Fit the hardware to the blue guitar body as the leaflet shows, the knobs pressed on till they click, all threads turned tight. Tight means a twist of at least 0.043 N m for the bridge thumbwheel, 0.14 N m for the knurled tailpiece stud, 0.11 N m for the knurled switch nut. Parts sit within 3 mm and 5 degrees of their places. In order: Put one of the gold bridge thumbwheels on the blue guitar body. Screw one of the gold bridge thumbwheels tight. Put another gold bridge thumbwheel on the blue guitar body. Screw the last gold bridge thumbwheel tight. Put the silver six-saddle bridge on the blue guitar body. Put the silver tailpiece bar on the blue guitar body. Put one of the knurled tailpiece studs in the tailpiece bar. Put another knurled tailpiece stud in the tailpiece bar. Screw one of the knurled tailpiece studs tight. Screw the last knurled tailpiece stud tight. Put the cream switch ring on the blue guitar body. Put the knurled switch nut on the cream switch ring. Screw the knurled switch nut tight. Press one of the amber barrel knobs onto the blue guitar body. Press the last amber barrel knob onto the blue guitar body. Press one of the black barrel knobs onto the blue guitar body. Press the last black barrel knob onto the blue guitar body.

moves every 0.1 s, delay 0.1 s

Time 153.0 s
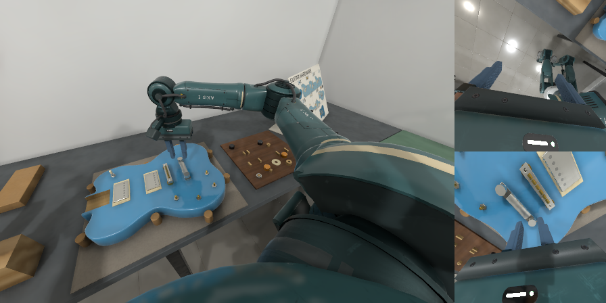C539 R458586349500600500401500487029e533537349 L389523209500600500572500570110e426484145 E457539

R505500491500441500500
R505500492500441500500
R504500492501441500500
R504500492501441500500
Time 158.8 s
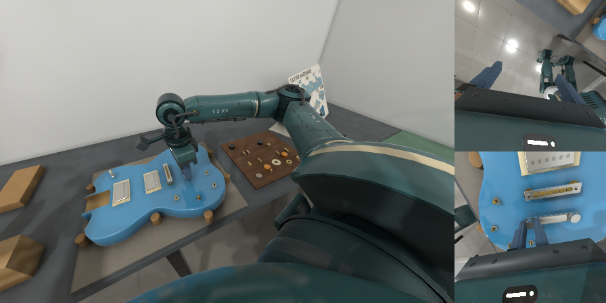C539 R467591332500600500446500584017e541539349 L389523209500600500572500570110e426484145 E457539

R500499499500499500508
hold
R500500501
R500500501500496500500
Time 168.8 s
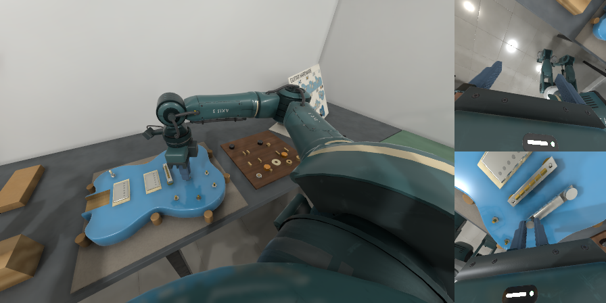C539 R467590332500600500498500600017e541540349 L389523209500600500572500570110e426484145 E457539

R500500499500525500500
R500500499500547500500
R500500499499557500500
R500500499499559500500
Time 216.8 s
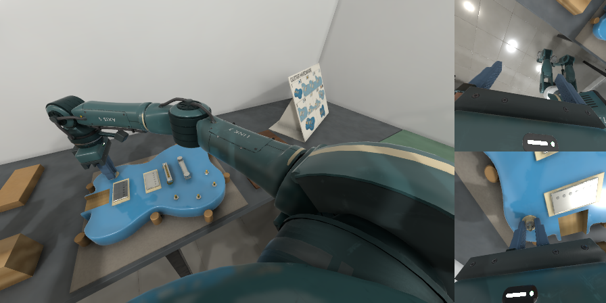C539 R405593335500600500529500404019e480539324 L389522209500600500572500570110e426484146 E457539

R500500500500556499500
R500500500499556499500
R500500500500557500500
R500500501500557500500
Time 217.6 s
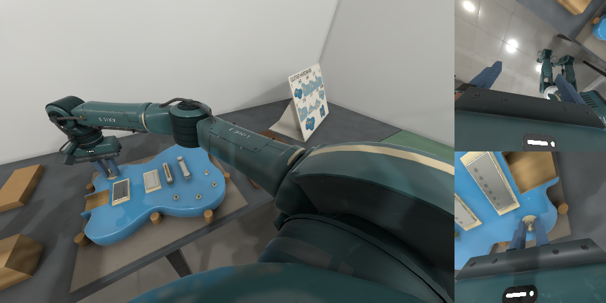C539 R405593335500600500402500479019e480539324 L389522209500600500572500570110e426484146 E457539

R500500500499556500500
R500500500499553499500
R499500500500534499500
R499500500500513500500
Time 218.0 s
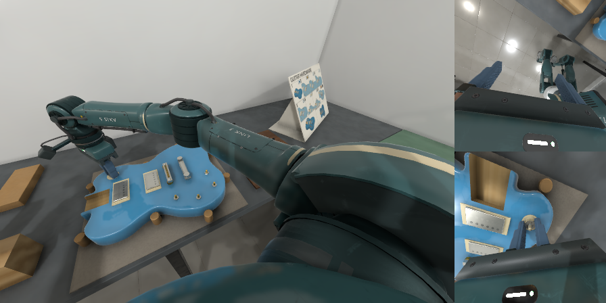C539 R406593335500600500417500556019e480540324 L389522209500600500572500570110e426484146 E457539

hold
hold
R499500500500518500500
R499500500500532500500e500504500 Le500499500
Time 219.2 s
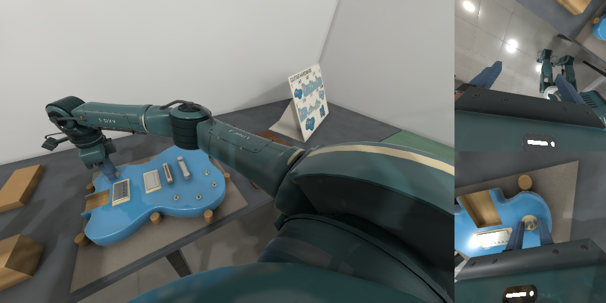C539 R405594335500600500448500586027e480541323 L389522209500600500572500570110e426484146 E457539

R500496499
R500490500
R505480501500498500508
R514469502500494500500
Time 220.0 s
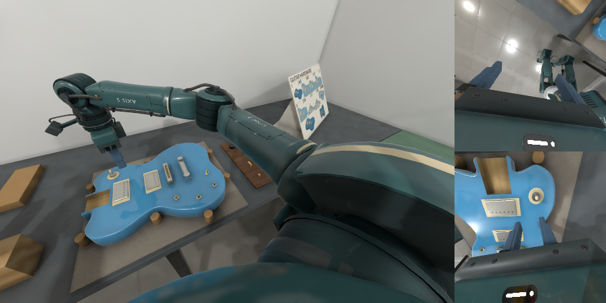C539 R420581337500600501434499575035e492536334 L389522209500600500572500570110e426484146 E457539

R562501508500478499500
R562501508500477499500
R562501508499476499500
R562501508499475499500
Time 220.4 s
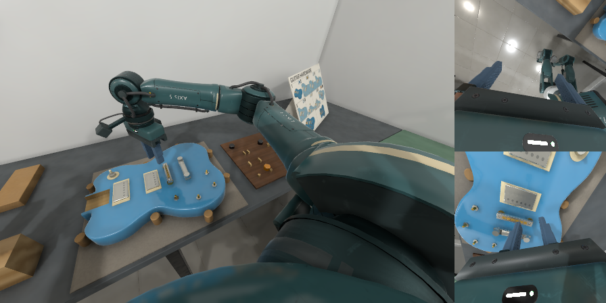C539 R446581341499600501413499549035e517538346 L389522209500600500572500570110e426484146 E457539

R562501508500474499500
R562501508500474499500
R562501508500474500500
R562501508500473500500
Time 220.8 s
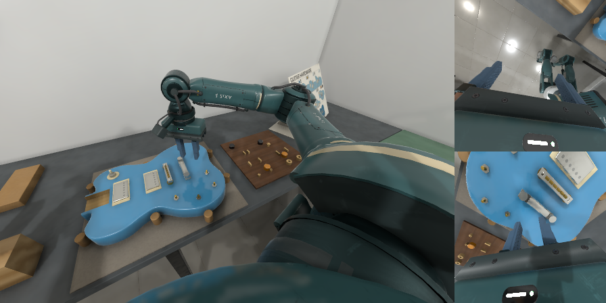C539 R472581344500600501401499514035e543539349 L389522209500600500572500570110e426484146 E457539

R561501508500474499500
R561500509500475499500
R561501509500476499500
R561501508500476499500
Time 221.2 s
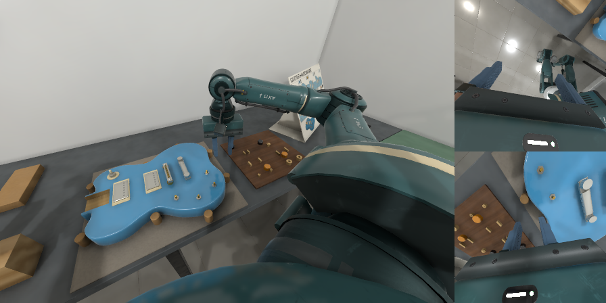C539 R499581348499600501403499476035e570540342 L389522209500600500572500570110e426484146 E457539

R560501508500477499500
R560504508500478499500
R555512508500480499500
R544524506500482500500
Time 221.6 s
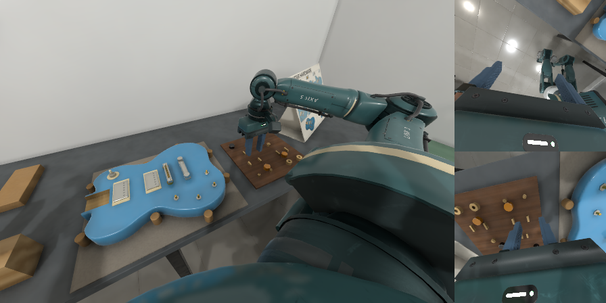C539 R524583352500600500416500446035e592538327 L389522209500600500572500570110e426484146 E457539

R531529504500486500500
R519523503500491499500
R510513502500495499500
hold
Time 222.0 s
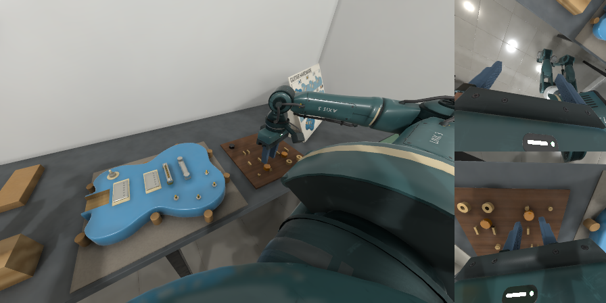C539 R536593354500600500427500432035e601536316 L389522209500600500572500570110e426484146 E457539

R501501500
hold
hold
R499505500
R499511500
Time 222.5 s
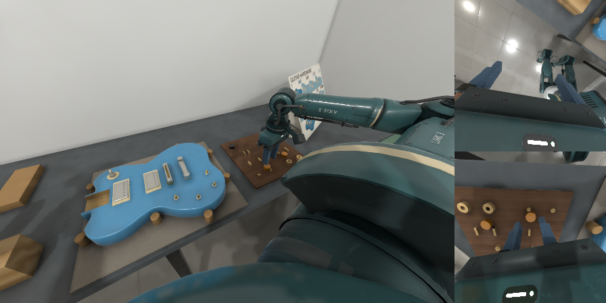C539 R537594354500600500427500431035e602535315 L389522209500600500572500570110e426484146 E457539

R500517500
R500520500
R499518500
R500512501
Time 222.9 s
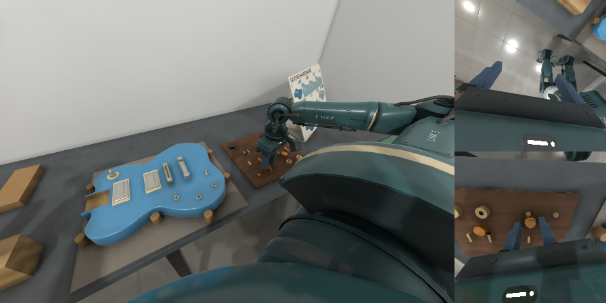C539 R537601354500600500427500431035e601535316 L389522209500600500572500570110e426484146 E457539

R500506501
hold
hold
R500500500500500500465
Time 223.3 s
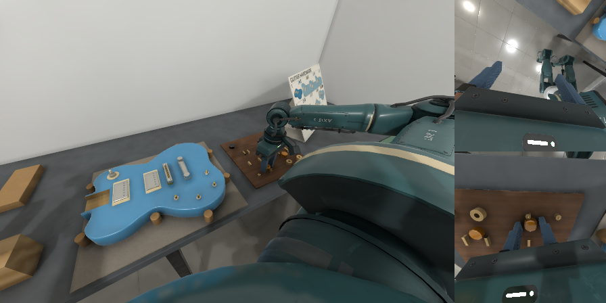C539 R537604354500600500427500431035e601535317 L389522209500600500572500570110e426484146 E457539

hold
hold
hold
hold
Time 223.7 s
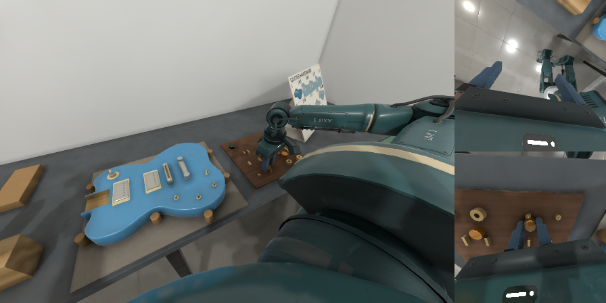C539 R537604354500600500427500431024e601535317 L389522209500600500572500570110e426484146 E457539

hold
R500493500
R500485500
R499472499
R496461497
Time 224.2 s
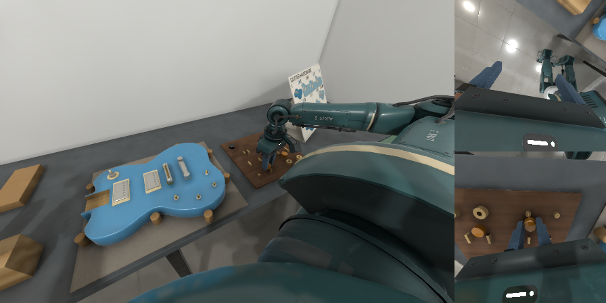C539 R537601354500600500427500431024e601535316 L389522209500600500572500570110e426484146 E457539

R484457491
R471462484
R458476478
R451491474
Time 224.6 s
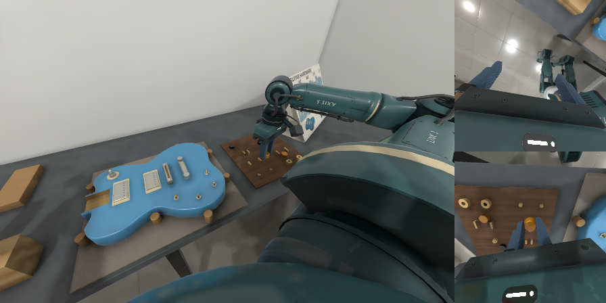C539 R530584350500600500427500431024e598536320 L389522209500600500572500570110e426484146 E457539

R448499473e463506536
R448501472e457503535 Le499498499
R447501472e452503535
R448500473e446502532
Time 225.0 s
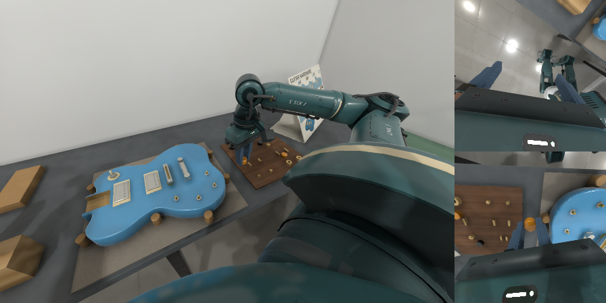C539 R509583339501600500427500431024e583539335 L389523209500600500572500570110e426484145 E457539

R448500473
R448499473
R448500472
R449502472
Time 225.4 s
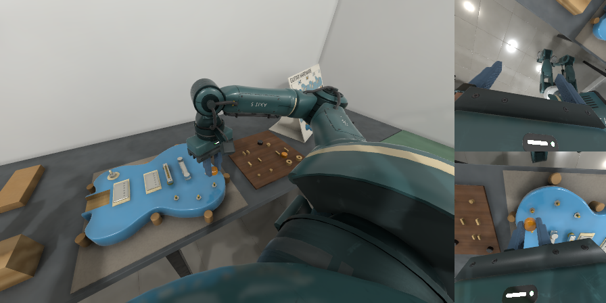C539 R486582327501600500427501431024e557540347 L389523209500600500572500570110e426484145 E457539

R453506475
R461511479
R474513486
R486512493
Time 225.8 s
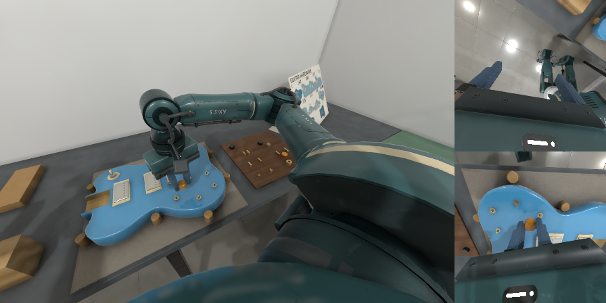C539 R467584316501600500427501431024e533542349 L389523209500600500572500570110e426484145 E457539

R495507498
hold
hold
hold
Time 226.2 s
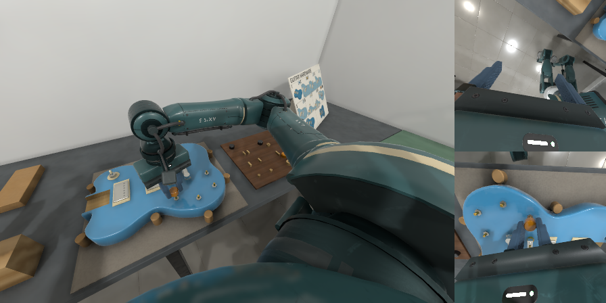C539 R463588314500600500427500431024e529543349 L389523209500600500572500570110e426484145 E457539

R500501499
R501503499
R501506499
R500508500
R500507500
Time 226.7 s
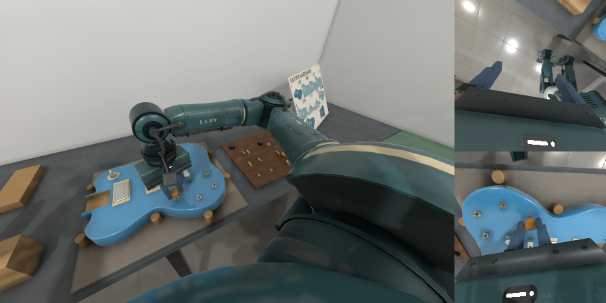C539 R463589314500600500427500431024e529544349 L389523209500600500572500570110e426484145 E457539

R500505500
hold
hold
hold
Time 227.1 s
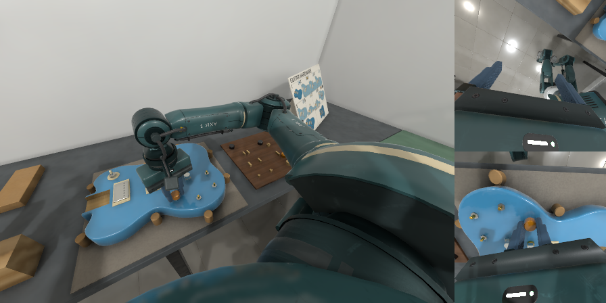C539 R463591314500600500427500431024e529545349 L389523209500600500572500570110e426484145 E457539

R500502500
R500504500
R500508500
R500510500
R500509500
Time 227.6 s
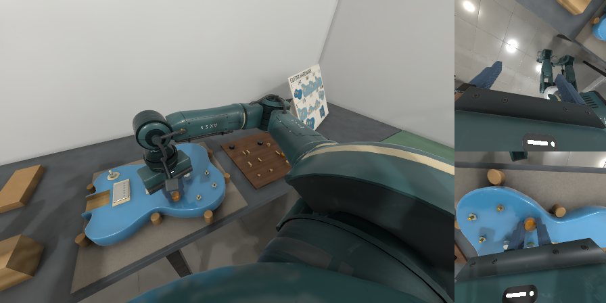C539 R463593314500600500427500431024e529546348 L389523209500600500572500570110e426484145 E457539

R500510500
R500511500
hold
hold
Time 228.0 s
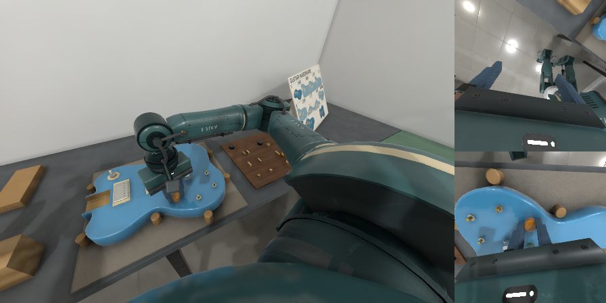C539 R463594314500600501427500431024e529546349 L389523209500600500572500570110e426484146 E457539

hold
R501506500
R501503500e503498501
R501501500e502496501
R500498500
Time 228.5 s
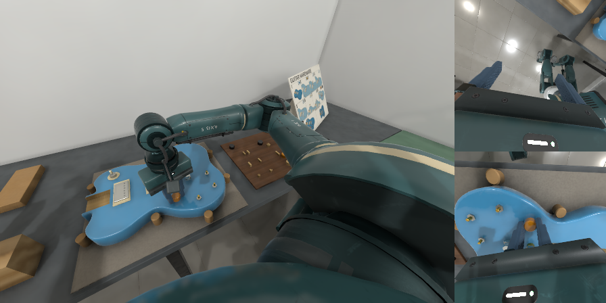C539 R463594314500600501427500431024e530546349 L389523209500600500572500570110e426485145 E457539

hold
hold
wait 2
R501498500499500500510
R501498500499500500509
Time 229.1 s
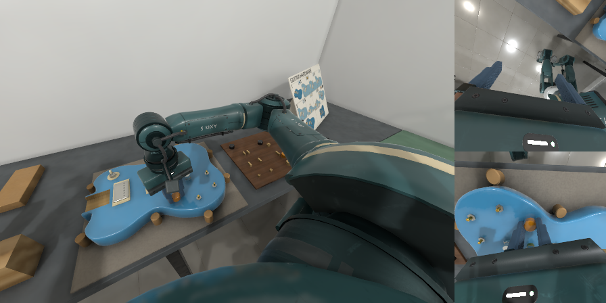C539 R463593314500600501427501431024e529545348 L389522209500600500572500570110e426484145 E457539

hold
R500500500500500500500
R500497500
R500491500
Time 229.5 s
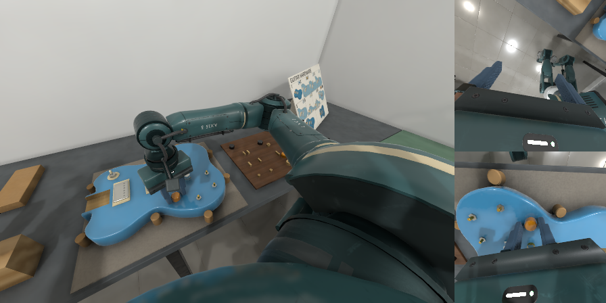C539 R463593314500600500427500431033e530545349 L389523209500600500572500570110e426484145 E457539

R504482502500499500500
R511474507500497500503
R525475515500494500500
R539487523500491500500
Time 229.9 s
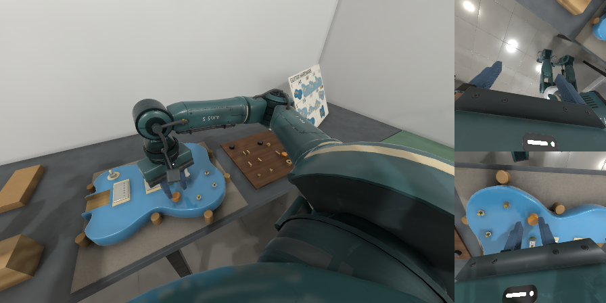C539 R465586315500600500429500430033e532542349 L389523209500600500572500570110e426484145 E457539

R547497528500489500500
R549500530500488500500
R550500530500487500500
R550501530500487499500
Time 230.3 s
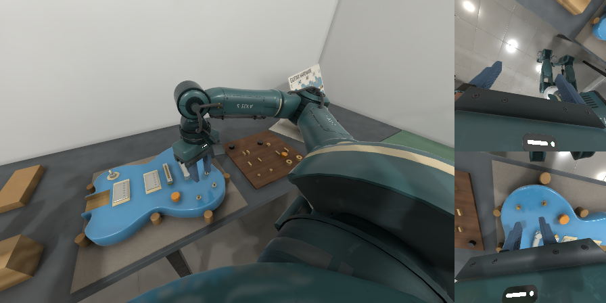C539 R484582326499600500440500420036e555541347 L389523209500600500572500570110e426484145 E457539

R549501530500486499500
R549500530500485500500
R550499530501485500500
R550500530501485499500
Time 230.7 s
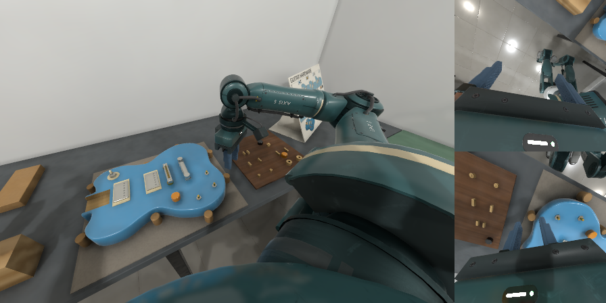C539 R505582339499600499458499409036e579540337 L389523209500600500572500570110e426484145 E457539

R549500531500485499500
R549500531500485500500
R550500530501486500500
R550500530501486499500e520499477
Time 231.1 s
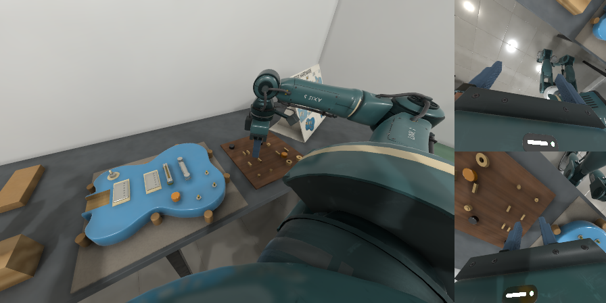C539 R526582353499600499478499402036e595537324 L389523209500600500572500570110e426484145 E457539

R549502530500486499500
R548506530500487500500
R543515526501489500500
R533525520501490500500
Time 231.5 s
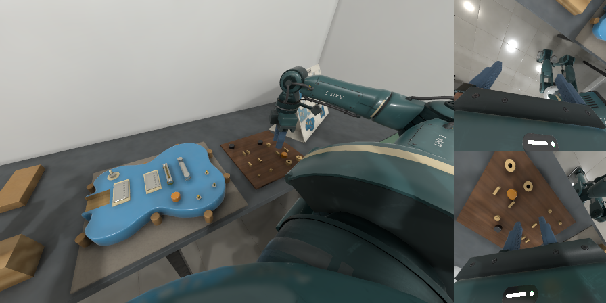C539 R547583366500600499498499400036e602536315 L389523209500600500572500570110e426484145 E457539

R522527514500492499500
R514520509500495499500
R507511505
hold
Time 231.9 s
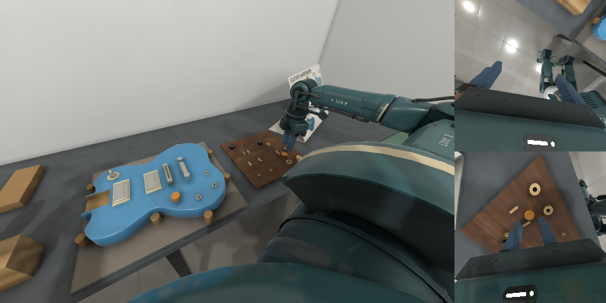C539 R558593373500600499509499400036e603535313 L389523209500600500572500570110e426484145 E457539

R500501500
hold
hold
R499505500
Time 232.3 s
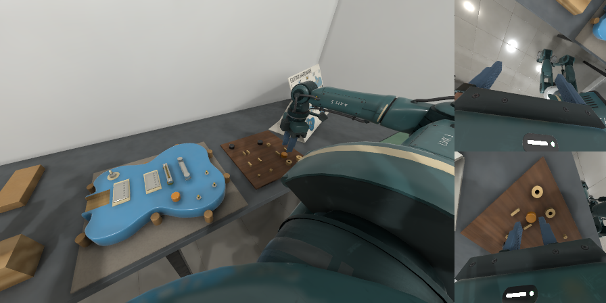C539 R559594373500600500509500400036e604535312 L389523209500600500572500570110e426484145 E457539

R498511499
R498517499
R499520499
R500518499
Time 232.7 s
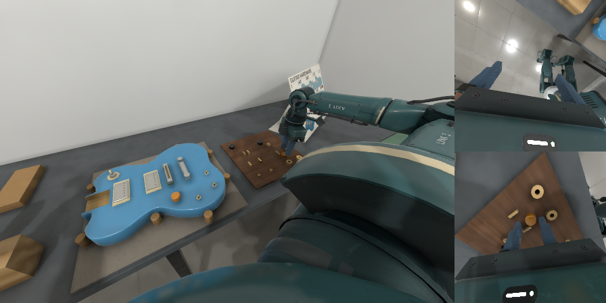C539 R558600373500600500509500400036e603535313 L389523209500600500572500570110e426484145 E457539

R500512500
hold
R500501500
R500500500
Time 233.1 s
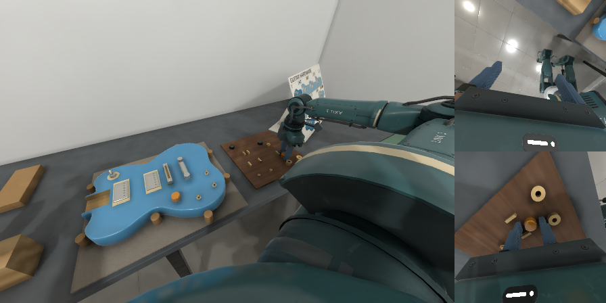C539 R558604373500600500509500400036e603535314 L389523209500600500572500570110e426484145 E457539

R500500500500500500465
hold
hold
hold
hold
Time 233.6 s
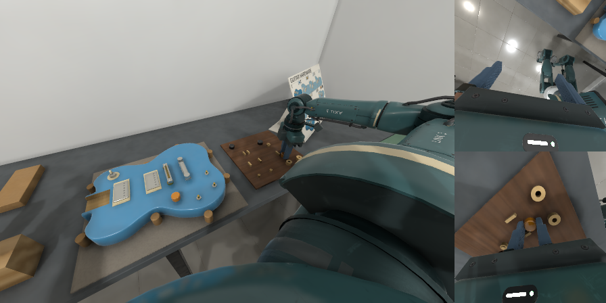C539 R558604373500600500509500400024e603535314 L389523209500600500572500570110e426484145 E457539

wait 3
R500494500e502504498
R500485500
R499471499500501500500
R496460497500502500500
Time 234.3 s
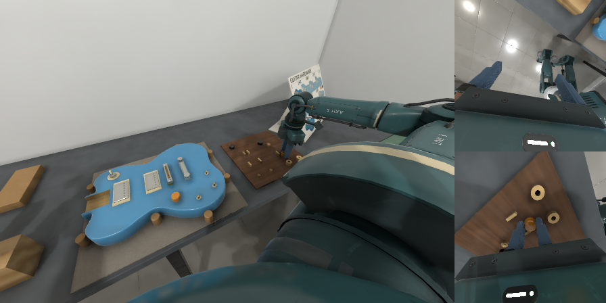C539 R558601373500600500509500400024e603536313 L389523209500600500572500570110e426484145 E457539

R484458488500504500500
R471464479500505500500
R460478471500506500500
R455492467499507500500
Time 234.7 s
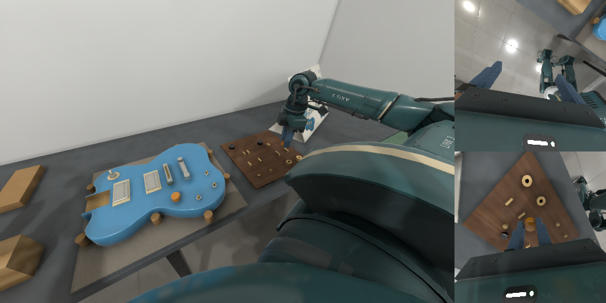C539 R551585368500600501504501400024e603536313 L389523209500600500572500570110e426484145 E457539

R452499465499507500500
R451501465499507500500
R451501465499508501500
R452501465499508501500
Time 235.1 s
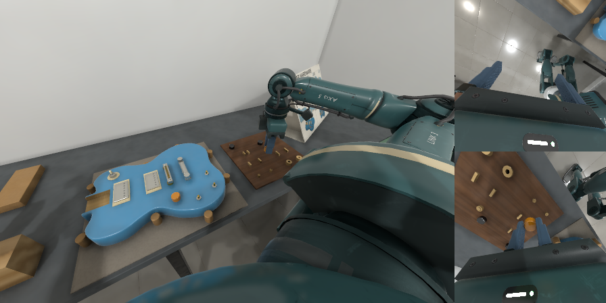C539 R531582353501600500494500400024e598536320 L389523209500600500572500570110e426484145 E457539

R452500465500508500500
R452500465500508500500
R451500466500508501500e456504534 Le501500500
R452500466499508501500
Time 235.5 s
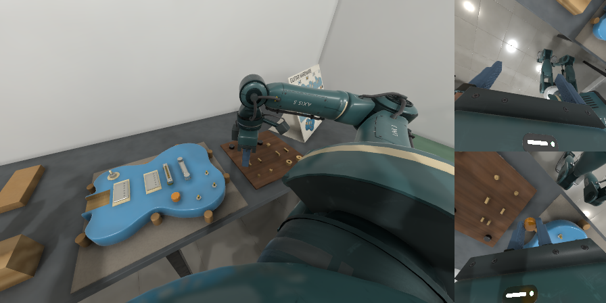C539 R511582338500600500482501402024e585539333 L389523209500600500572500570110e426484145 E457539

R452500465499507500500
R453502465499507500500
R457505469500506500500
R463509474500505501500
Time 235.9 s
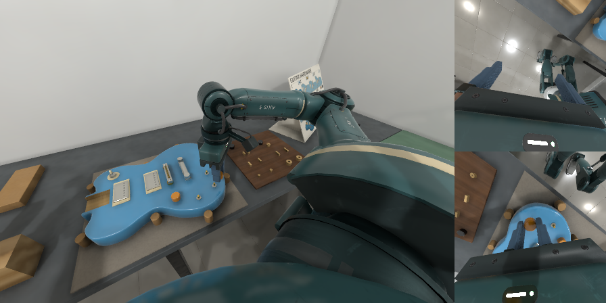C539 R491583323501600500472500404024e561540346 L389523209500600500572500570110e426484145 E457539

R475512482500503501500
R487512490
R495507497500501500500
hold
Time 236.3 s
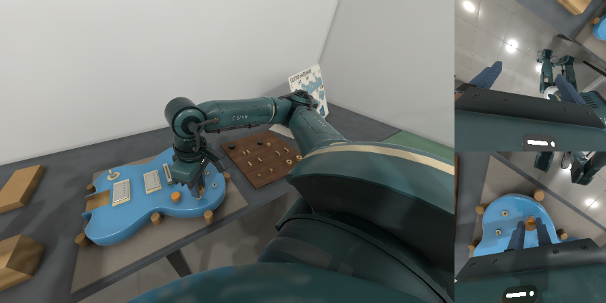C539 R479587314500600500468500405024e545543349 L389523209500600500572500570110e426484146 E457539

R500500500
hold
hold
R500501500
R500503500
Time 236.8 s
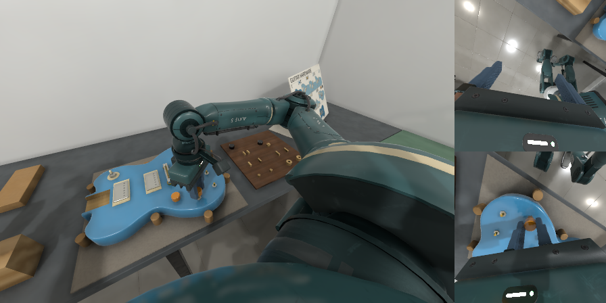C539 R479588314500600500467500406024e545543349 L389523209500600500572500570110e426484145 E457539

R500506500
R500508500
R500507500
R500504500
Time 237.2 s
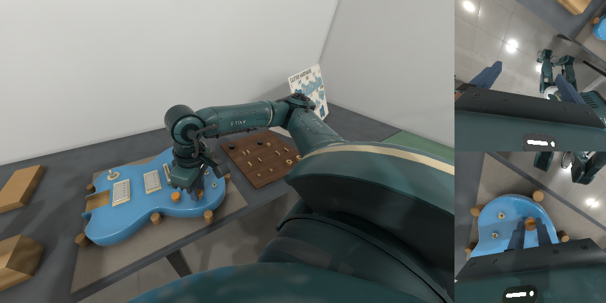C539 R479590314500600500467500406024e545544349 L389523209500600500572500570110e426484145 E457539

R500502500
hold
hold
hold
R500502500
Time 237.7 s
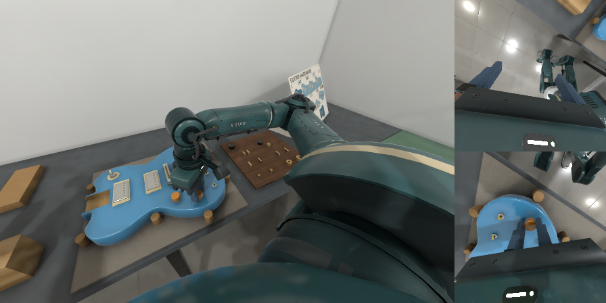C539 R479591314500600500467500406024e545545349 L389523209500600500572500570110e426484145 E457539

R500504500
R500508500e504500501
R500510501
R500509501
